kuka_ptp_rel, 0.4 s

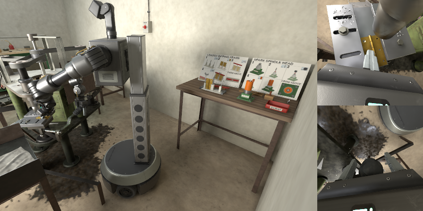R joints 76 10 -126 98 -46 -22 115, 423 -75 646, 8 12 -99, -86 51 0, 81. L joints 65 9 -106 62 -22 -33 -68, 680 51 666, 62 -18 -76, -27 -96 0, 0. Torso joints 686. Base. Camera -316 1129 1330, 5 -90 -44, -100 -5 0

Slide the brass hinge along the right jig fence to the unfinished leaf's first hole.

; hold
